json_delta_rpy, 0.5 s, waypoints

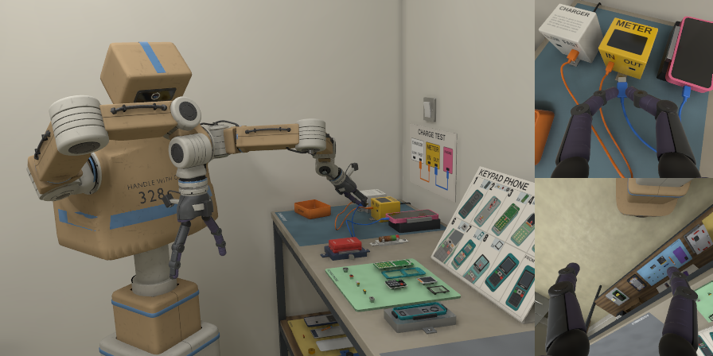R 369 -177 187, 0 0 -100, 0 100 0, 126, tips 0 -74 146, 0 74 147. L 285 752 76, 25 64 -72, 93 -36 0, 9, tips 0 10 145, 0 -15 146. Base. Camera 1127 -938 581, -59 78 -21, 81 59 -5

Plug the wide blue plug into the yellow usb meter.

{"right": {"position": {"x": 0.5, "y": 0.1, "z": -0.3}, "index": {"index_x": 0.0, "index_y": -0.1, "index_z": 0.0}}, "left": {"position": {"x": 10.8, "y": 15.5, "z": -24.2}, "rotation": {"roll": 1.7, "pitch": 1.1, "yaw": -21.7}, "grip": 0.00, "thumb": {"thumb_x": 0.0, "thumb_y": -27.0, "thumb_z": -16.0}, "index": {"index_x": 0.0, "index_y": 42.0, "index_z": -27.0}}, "base": {"forward": -0.1, "left": 0.1, "turn_left": 0.0}}
